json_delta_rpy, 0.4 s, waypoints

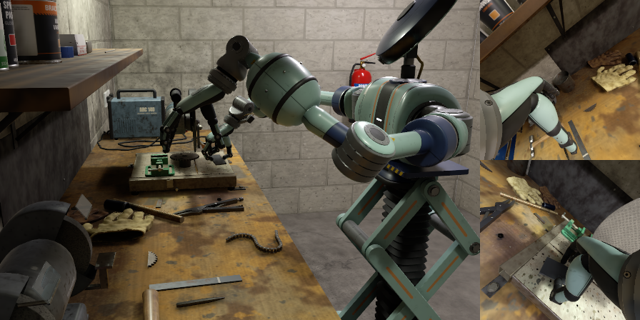R 542 -390 944, 0 0 -100, 98 19 0, 22, tips 17 21 107, 18 71 108, 6 45 63, -10 43 57. L 658 237 1153, 0 0 -100, -100 0 0, 96, tips 15 12 123, 21 -106 124, 4 -106 125, -13 -107 122. Camera 708 1219 1380, -15 -95 -26, -99 15 0

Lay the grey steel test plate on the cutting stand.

{"right": {"position": {"x": 1.1, "y": 0.3, "z": -20.4}, "grip": 0.07, "thumb": {"thumb_x": 0.9, "thumb_y": 13.9, "thumb_z": -5.1}, "index": {"index_x": 1.6, "index_y": -13.9, "index_z": -6.2}, "middle": {"middle_x": 0.0, "middle_y": 0.0, "middle_z": -0.1}, "ring": {"ring_x": 0.0, "ring_y": 0.1, "ring_z": 0.0}}, "left": {"position": {"x": 0.0, "y": 0.3, "z": 0.0}, "rotation": {"roll": -0.1, "pitch": -0.1, "yaw": 0.0}}}
